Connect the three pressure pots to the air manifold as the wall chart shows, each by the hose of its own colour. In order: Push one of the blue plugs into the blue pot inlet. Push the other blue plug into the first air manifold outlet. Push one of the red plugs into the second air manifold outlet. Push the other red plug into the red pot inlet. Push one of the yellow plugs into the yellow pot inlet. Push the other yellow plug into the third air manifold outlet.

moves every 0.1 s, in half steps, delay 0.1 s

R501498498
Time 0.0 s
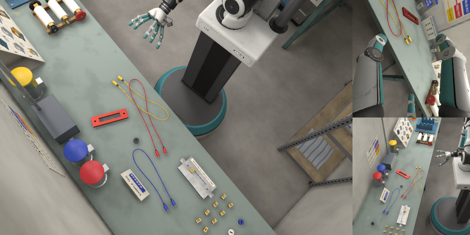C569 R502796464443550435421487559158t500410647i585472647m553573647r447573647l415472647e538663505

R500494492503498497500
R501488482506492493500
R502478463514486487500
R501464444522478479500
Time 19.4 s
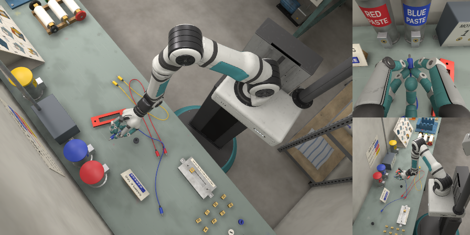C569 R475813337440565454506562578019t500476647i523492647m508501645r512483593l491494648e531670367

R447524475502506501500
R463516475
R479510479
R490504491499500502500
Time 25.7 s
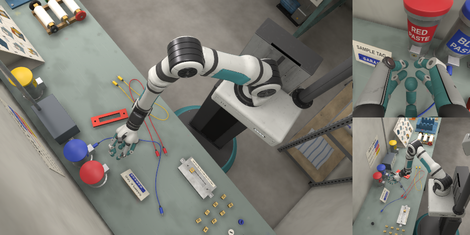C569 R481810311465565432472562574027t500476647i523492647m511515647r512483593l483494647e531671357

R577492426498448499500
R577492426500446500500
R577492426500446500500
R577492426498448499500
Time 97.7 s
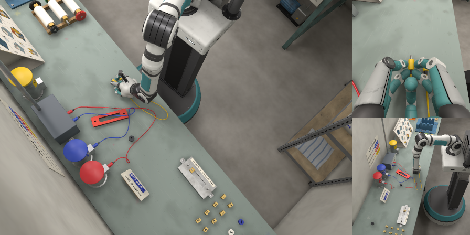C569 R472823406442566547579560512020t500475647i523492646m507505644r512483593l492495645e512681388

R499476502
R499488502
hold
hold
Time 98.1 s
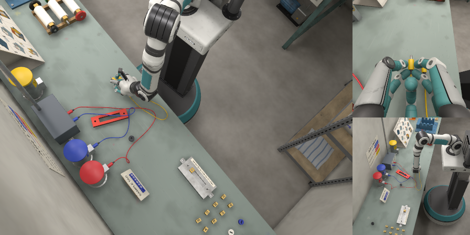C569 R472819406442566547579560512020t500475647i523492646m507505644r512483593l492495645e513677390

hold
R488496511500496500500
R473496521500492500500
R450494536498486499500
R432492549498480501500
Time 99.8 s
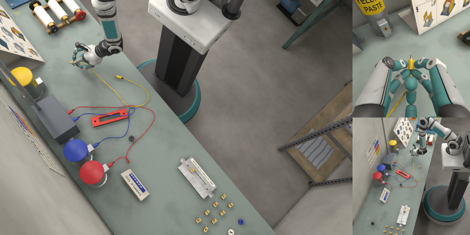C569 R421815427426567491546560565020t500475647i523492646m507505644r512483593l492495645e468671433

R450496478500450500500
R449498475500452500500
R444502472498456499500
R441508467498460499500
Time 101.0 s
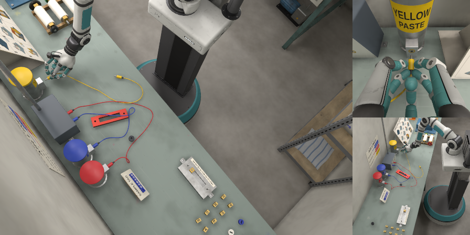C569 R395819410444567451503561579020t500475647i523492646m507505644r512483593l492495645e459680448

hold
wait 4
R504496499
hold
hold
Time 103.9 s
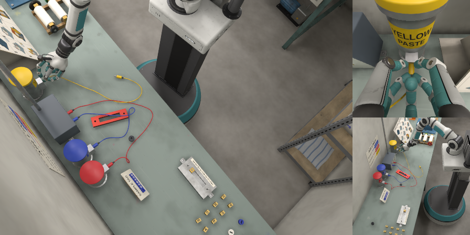C569 R388816404445569452504559580025t500475647i523492646m500515645r512483593l486504646e460680445

R487498488
R499506498
R509510507
R514512510
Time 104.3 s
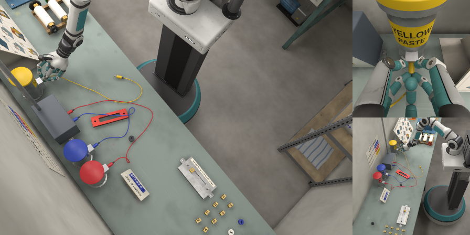C569 R388817405445568451503560580023t500475647i523492646m503512645r512483593l489501645e460680445

R510508507
R507502504m490491492l509507494
Rm489493493
hold
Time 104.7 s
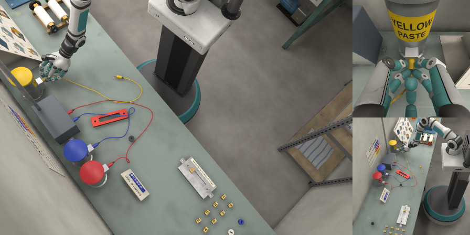C569 R390819406444567451502561579021t500475647i523492646m508505645r512483593l494494645e459681446

Rm490492493l509508494
Rm490491492l510508493
Rm501502499l497499499
Rm505508501l491497501
hold
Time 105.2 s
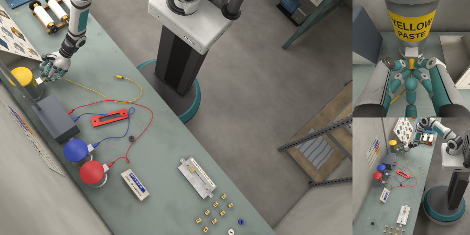C569 R390819406444567451502561579021t500475647i523492646m508506645r512483593l493494645e459681446

Rm505508500l491498500
Rm503506500l493500500
Rm500503501l496501501
Rl499502502
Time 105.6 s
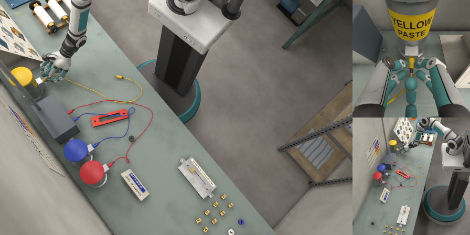C569 R390819407444567451502561579027t500475647i523492646m513514645r512483593l483492645e459681446

Rm498500501
hold
Rm499499500
Rl500501500
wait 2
R507486504
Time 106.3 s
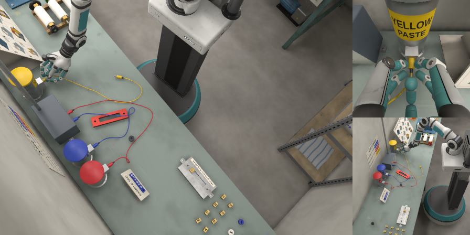C569 R390819406444567451502561579027t500475647i523492646m511515646r512483593l483494647e459681446

R514472508
R536462512501506502500
R559462513501512502500
R581474506500520500500
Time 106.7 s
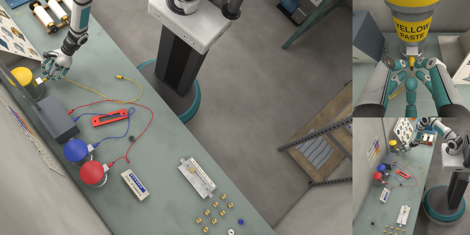C569 R394814408443567452504560580027t500475647i523492646m511515646r512483593l483494647e461676447

R595490504500528500500
R603496502500532500500
R607496503500534500500
R609498504500534500500
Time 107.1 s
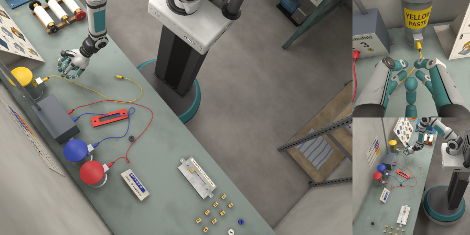C569 R413811410435566464519561577027t500475647i523492646m511515646r512483593l483494647e468668438

R607496505500534500500
R605496505500534500500
R605498503501534502500
R607498503501534502500
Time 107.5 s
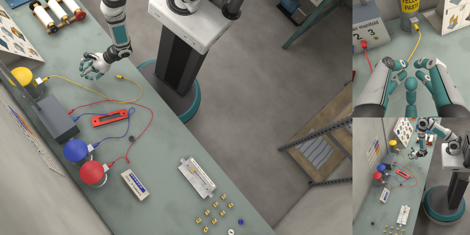C569 R437810411428567481538561570027t500475647i523492646m511515646r512483593l483494647e479667420

R605496505500534500500
R603496504500532500500
R601498504500532500500
R601502504500532500500
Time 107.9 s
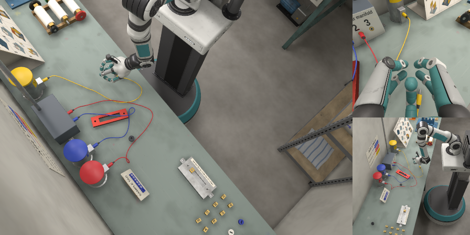C569 R460809412425566500553561559027t500475647i523492646m511515646r512483593l483494647e500667401

R599508503501530498500
R591524503501522498500
R578536503499514498500
R553534505
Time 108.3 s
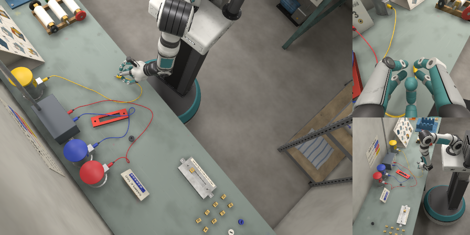C569 R482812414426565516564561547027t500475647i523492646m511515646r512483593l483494647e525670389

R530524502
R513512504
hold
hold
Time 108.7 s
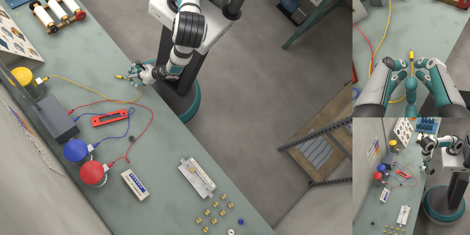C569 R490817414427566518566561545027t500475647i523492646m511515646r512483593l483494647e534675386

hold
hold
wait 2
R497500503
hold
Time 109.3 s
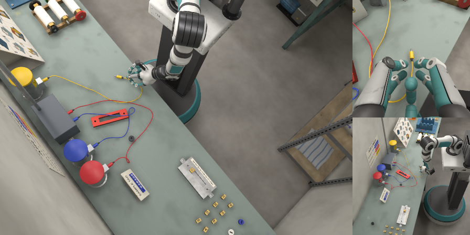C569 R490817414427566517566560545027t500475647i523492646m511515646r512483593l483494647e534675386

hold
hold
R490504506
R479512509500496500500
R463522514500494500500
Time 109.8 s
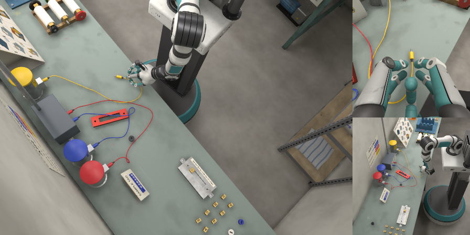C569 R489818415427566517566560545027t500475647i523492646m511515646r512483593l483494647e532676386

R453530520499492502500
R458530517498492501500
R474528511
R486524506500498500500
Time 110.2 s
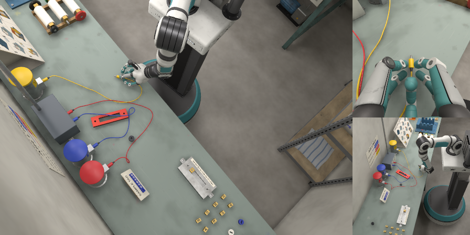C569 R480824417426566513563561548027t500475647i523492646m511515646r512483593l483494647e520684385

R493518504
R497510503
Rm499501501
Rm498504502l496503501
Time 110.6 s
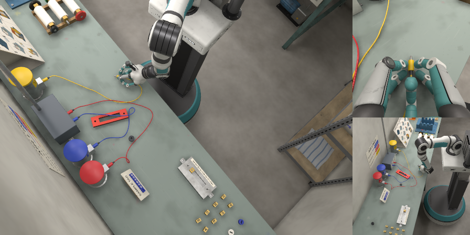C569 R478828418426566513562561549026t500475647i523492646m512513646r512483593l485493646e517688385

Rm497506503l494505501
Rm497509503l492507502
R498502501m497511504l491508502
Rm497513504l491510503
hold
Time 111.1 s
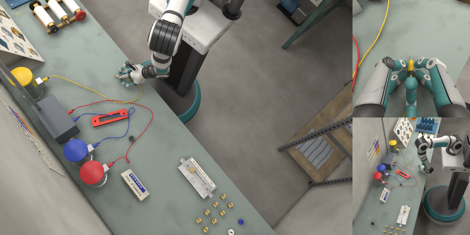C569 R478827418426566513562561549026t500475647i523492646m510513646r512483593l483494646e517688385

Rm494493499l509503499
Rm490486491l515505493
hold
Rm493490492l511503493
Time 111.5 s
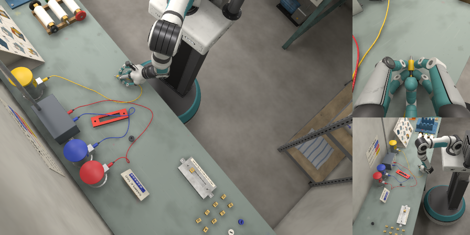C569 R478828418426566513562561549021t500475647i523492646m506507645r512483593l490496645e517688385

Rm493493494l509505495
Rm492492493l510505494
Rm491492493l510506494
hold
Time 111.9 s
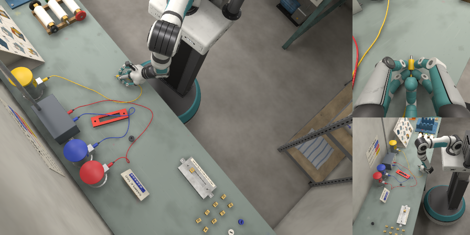C569 R478828418426566513563561549021t500475647i523492646m507506644r512483593l492495644e516688385

hold
hold
R499490502
R499478502
R499468502
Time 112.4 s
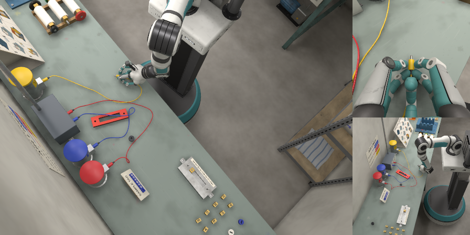C569 R477827418426566513563561549021t500475647i523492646m507506644r512483593l492495644e517688385

R501464504
R501470504
R499478502
R499486502
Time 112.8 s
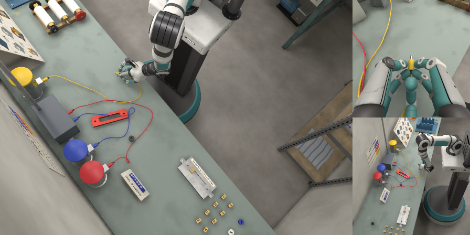C569 R478820418426566513563561549021t500475647i523492646m507506644r512483593l492495644e517680387

hold
hold
hold
R488498499500496500500
R474494497500490500500
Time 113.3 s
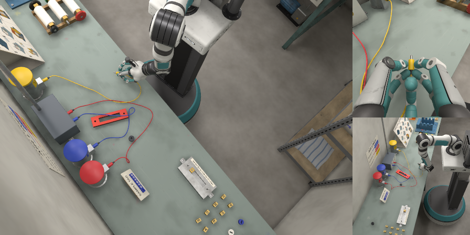C569 R478819418426566513563561549021t500475647i523492646m507506644r512483593l492495644e517679387

R454488493498482499500
R435484488498474499500
R419480479500466500500
R413480475500462500500
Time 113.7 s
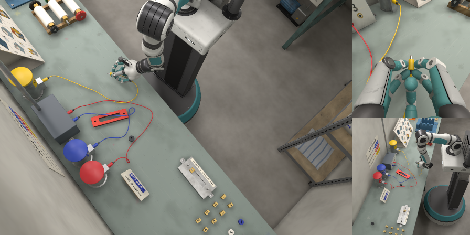C569 R468817415425566503556561557021t500475647i523492646m507506644r512483593l492495644e505676393

R411482469500458500500
R413486461498456499500
R418488452498456501500
R427494444499454502500
